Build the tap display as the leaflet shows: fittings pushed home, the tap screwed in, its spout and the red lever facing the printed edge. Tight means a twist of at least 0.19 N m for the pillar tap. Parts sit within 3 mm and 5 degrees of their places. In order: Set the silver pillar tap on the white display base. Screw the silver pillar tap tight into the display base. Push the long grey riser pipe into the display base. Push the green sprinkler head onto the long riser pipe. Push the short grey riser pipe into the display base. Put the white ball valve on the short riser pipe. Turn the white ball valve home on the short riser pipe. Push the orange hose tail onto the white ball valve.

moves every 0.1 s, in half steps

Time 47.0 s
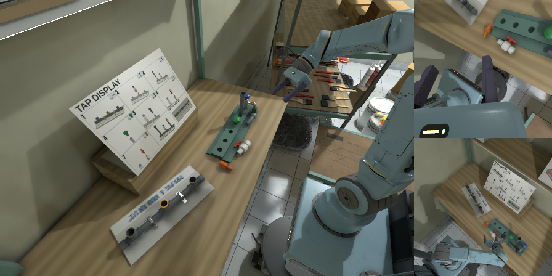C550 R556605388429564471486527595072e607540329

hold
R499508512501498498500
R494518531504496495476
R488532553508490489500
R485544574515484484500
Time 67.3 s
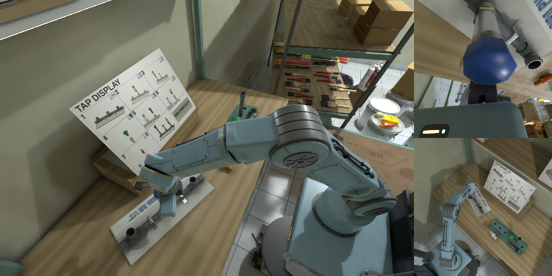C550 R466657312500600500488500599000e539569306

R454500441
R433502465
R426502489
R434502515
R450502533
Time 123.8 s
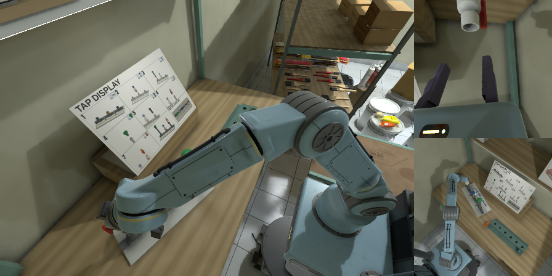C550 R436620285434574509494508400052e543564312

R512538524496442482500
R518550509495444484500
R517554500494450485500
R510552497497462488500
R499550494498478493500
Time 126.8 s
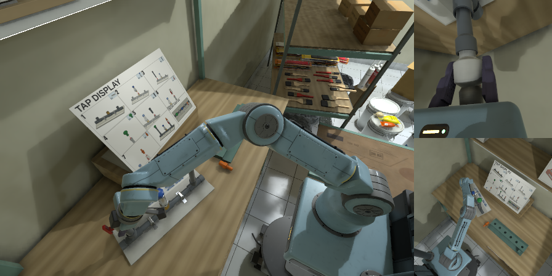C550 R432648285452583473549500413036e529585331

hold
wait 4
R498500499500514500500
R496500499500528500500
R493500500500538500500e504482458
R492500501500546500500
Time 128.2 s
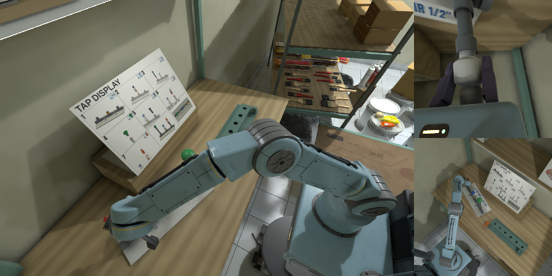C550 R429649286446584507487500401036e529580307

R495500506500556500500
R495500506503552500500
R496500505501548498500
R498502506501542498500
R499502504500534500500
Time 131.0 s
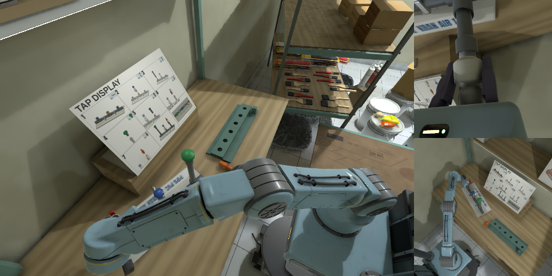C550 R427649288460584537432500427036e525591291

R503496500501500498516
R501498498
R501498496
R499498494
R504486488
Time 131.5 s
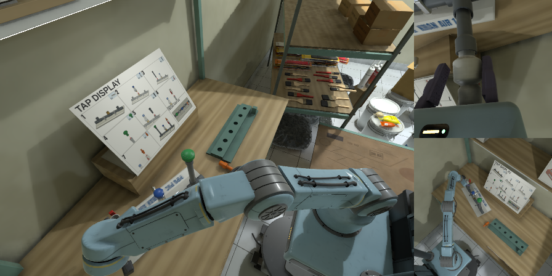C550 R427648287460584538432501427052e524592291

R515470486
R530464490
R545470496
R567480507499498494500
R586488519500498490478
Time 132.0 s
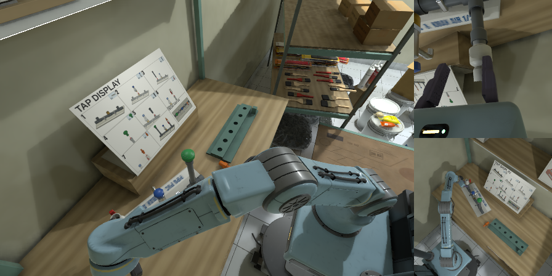C550 R437641286461584537432501426052e533579291

R598500533502496484500
R607508544501496478500
R611512558498496476500
R605518566498494473500
R601522573496494472500
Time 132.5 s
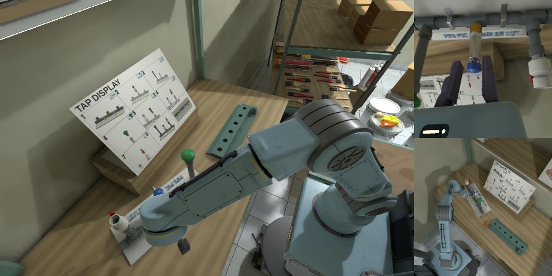C550 R463643297474590536436512424030e548561301

R598524576493496472500
R594526578490498473500e533472560
R592526581488498473500
R589528584486500475500
R589528584487500478500
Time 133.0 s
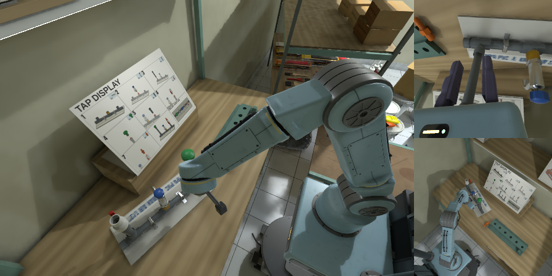C550 R489650318495596528443520420030e558553316

R584528585487502480500
R580528590486504482500
R566530592486504485500
R552530591488502489500
R539534579492502491500
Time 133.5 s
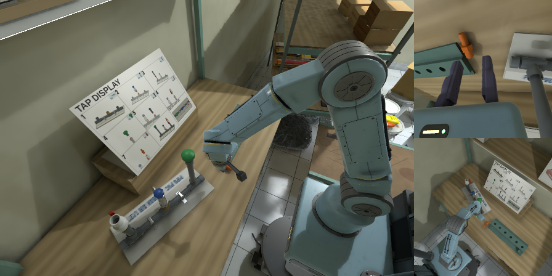C550 R511658345513598514445519419030e563552330

R527538558494502495500
R514540528
R506538512498500499500
R503524502
R502508501
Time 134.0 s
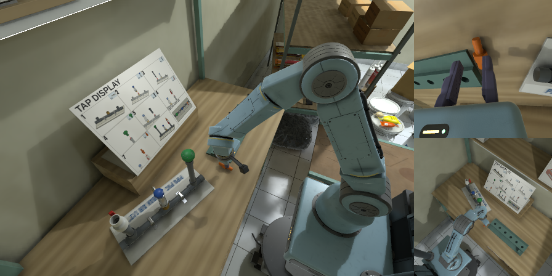C550 R515668353515598510444517419030e560556337

hold
hold
hold
hold
R500512500
R500528503500502500500
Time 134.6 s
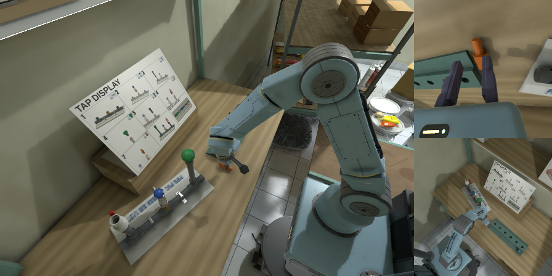C550 R515669353515598511444517419030e559556337

R502538504
R503540502
R503538502
R505532504
R505524504
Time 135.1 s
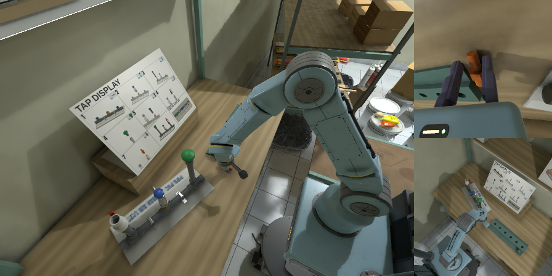C550 R516679354515598510444517419030e553561339

R505516504
R504508505
R505502506
hold
hold
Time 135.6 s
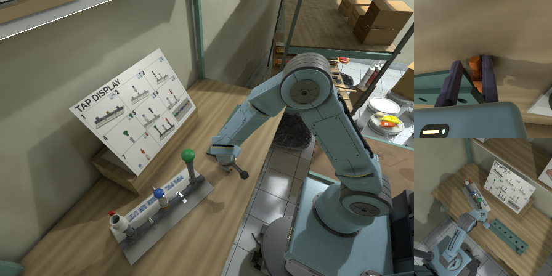C550 R517681355515598510444517419030e552562340

R500500500500500500470
hold
hold
hold
hold
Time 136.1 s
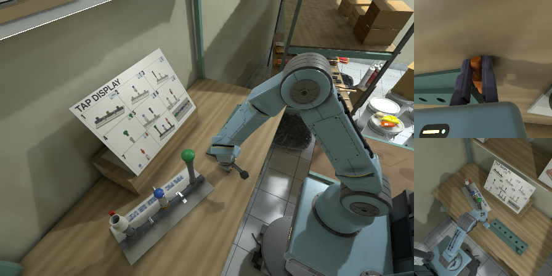C550 R517681355515598510444517419015e552562340

hold
R500498500
R500494500
R500490500e509496504
R500480500
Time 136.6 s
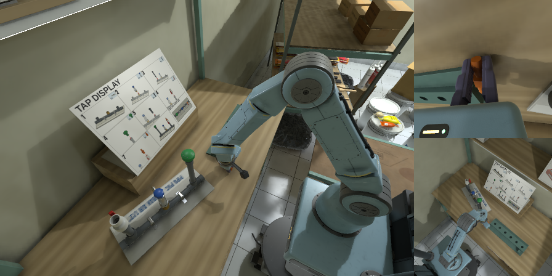C550 R517680355515598510444517419014e553562340

R500472500
R498464499
R500460500
R500464500
R500472500
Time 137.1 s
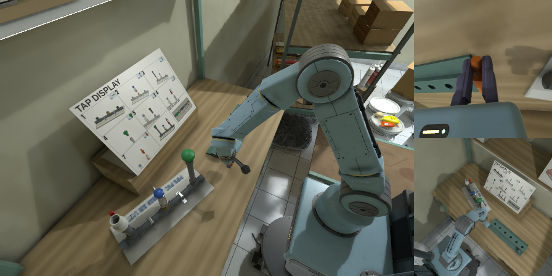C550 R517671355515598511444517419014e559557339

R499484502
hold
hold
hold
hold
R499486494501498498500
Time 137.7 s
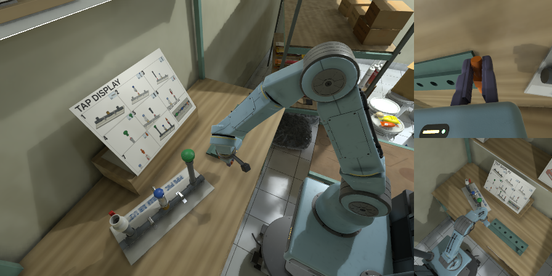C550 R517669355515598511444517419014e561556338

R498470489504496495500
R495456474507490490500
R491450458512484484500
R484442441516474475500
R477436433521466468500
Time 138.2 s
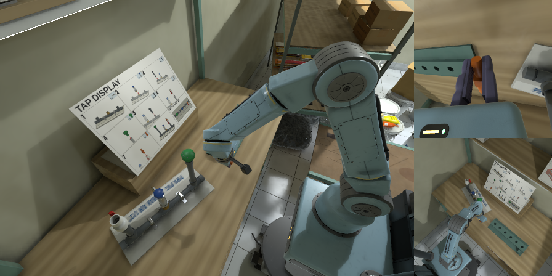C550 R515656346525594522458531415014e562553328

R467438433523462465500
R461444439526460462500
R455450444527460460500
R449456447526460462500
R446460452526458462500
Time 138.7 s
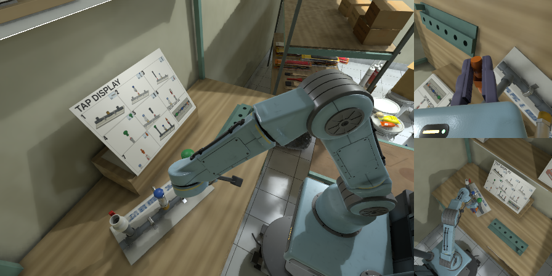C550 R504641330540573555506558419014e551558312

R445462457527458460500
R442462457527460460500
R441464459527460460500
R439466462527458460500
R435468464526458462500
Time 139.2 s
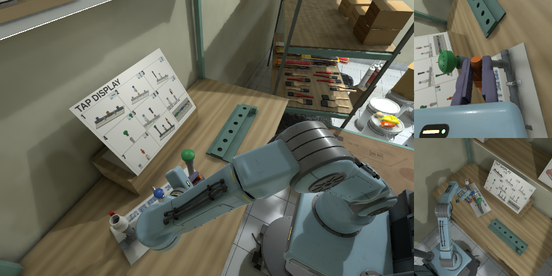C550 R489631318534542584555563446014e540570292

R432470464526458462500
R429470465527458460500
R425470464527458460500
R422470464526458462500
R416470465526456462500
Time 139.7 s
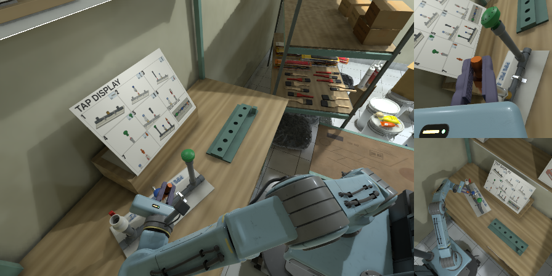C550 R471623309511514598587547484014e537581275

R412472464527458463500
R404474461529458462500e482536484
R397476458527458460500
R400480463523462465500
R411486466519470472500
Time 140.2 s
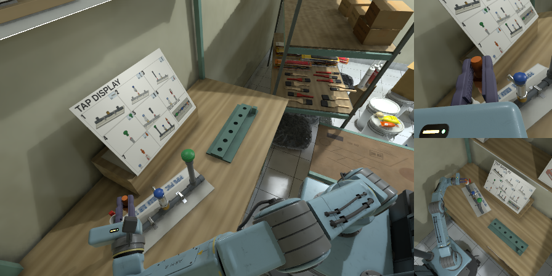C550 R444615297471492595595510530014e532592270

R429498472513478480500
R452510481510484487500
R474522491
R490530500
R498522503
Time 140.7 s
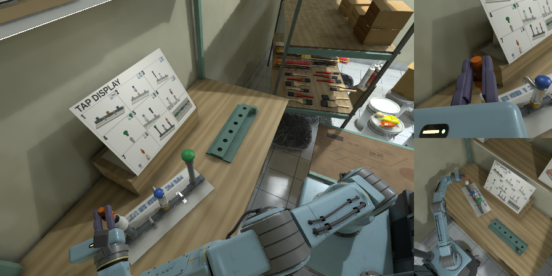C550 R432617292459488590591498541014e528600269

hold
hold
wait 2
R500502500498500499500
R500506503
R500508503498500499500
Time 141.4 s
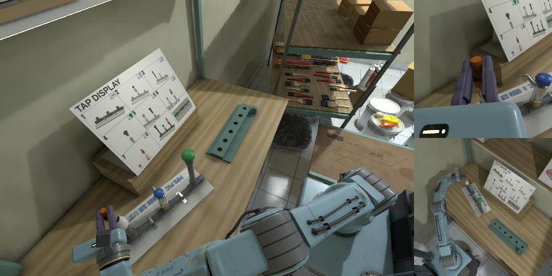C550 R432620293459489591591497541014e527600270

R500510503
R500512500
R500512500
R500510500
R500510500
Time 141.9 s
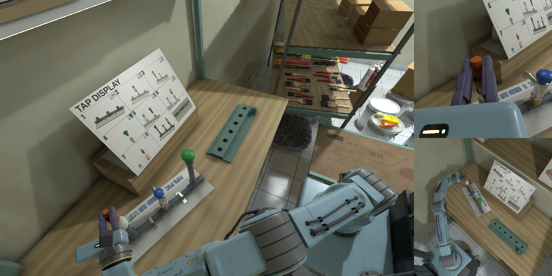C550 R432623293459490591591497541014e527601270

R500510500
R500510500
R500510500
R500512500
R500512500
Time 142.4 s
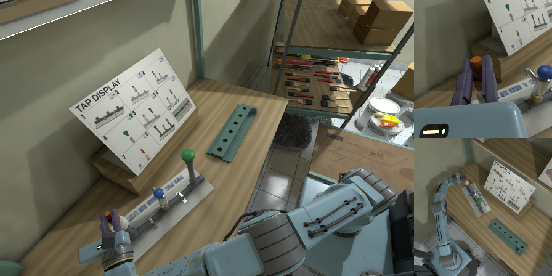C550 R432626293459490591591497541014e527603269

R500512500
R500514500
R500518500
R500524500
R498528499
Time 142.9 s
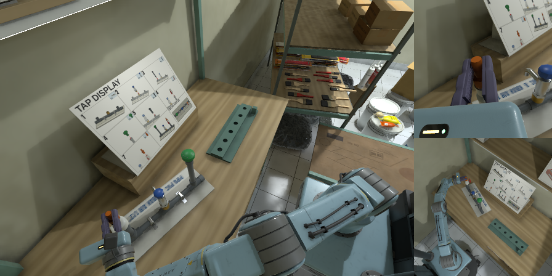C550 R433626293459488590591499541014e526604269

R497502500500500497500
hold
hold
hold
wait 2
R500498500500500497500
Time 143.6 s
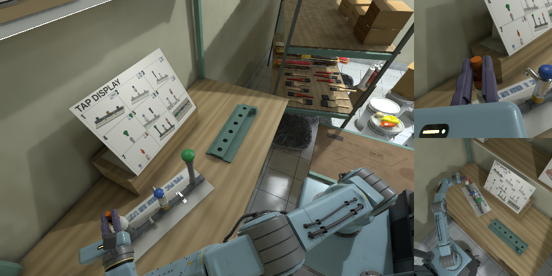C550 R432626293459489590591498541014e527603269

hold
R500496500500500497500
hold
hold
R500498500500500500516
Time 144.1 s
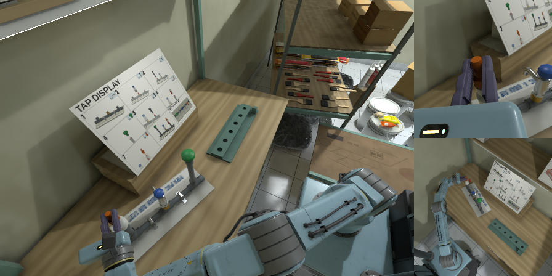C550 R432626293459490591591497541014e527603269

R502500501
R505500504
R507502500
R513504482
R520504463
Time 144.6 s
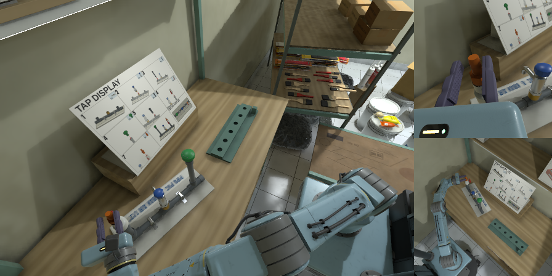C550 R434626292459490590591497541030e528602268

R527500450
R535490453500500500540
R541472468500500500540
R546454485500500500539
R551442498
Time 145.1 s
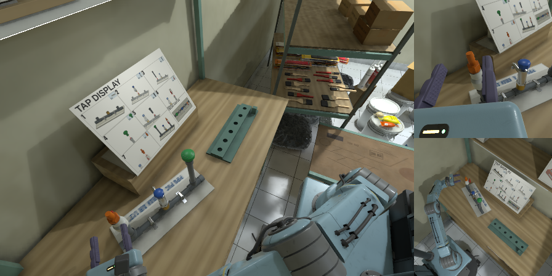C550 R446619282458490590591497542064e536593262

R555438503e546424509
R556436509e546426515
R556436512e549430514
R553436512e549438514
R547440510e545446513
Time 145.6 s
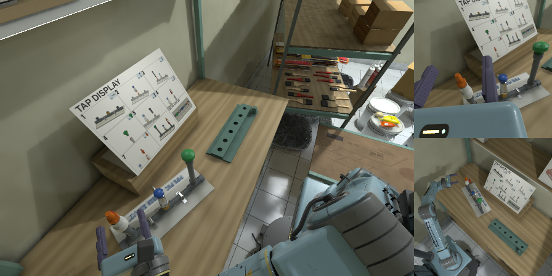C550 R461602284458490590591497542072e549573265

R537448507
R526462505
R513480502
hold
hold
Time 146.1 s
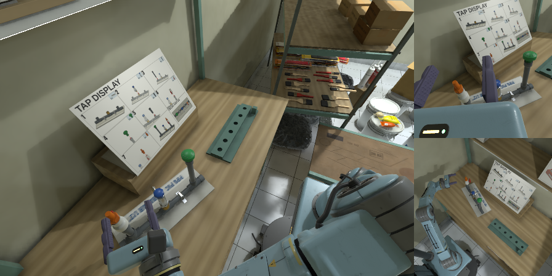C550 R465595285458490590591497542072e556566267

R500500500
hold
hold
hold
hold
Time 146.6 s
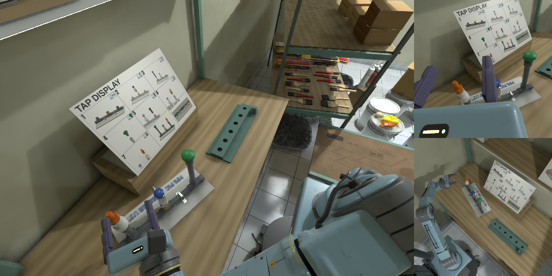C550 R466595285458490590591497542072e556566267

hold
hold
hold
hold
hold
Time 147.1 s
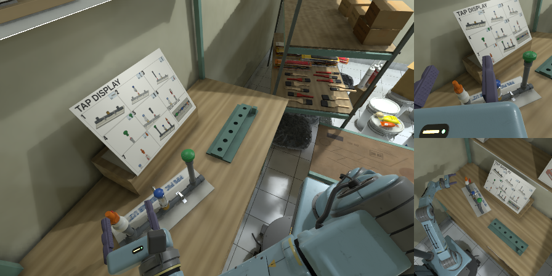C550 R466595285458490590591497542072e556566267

done
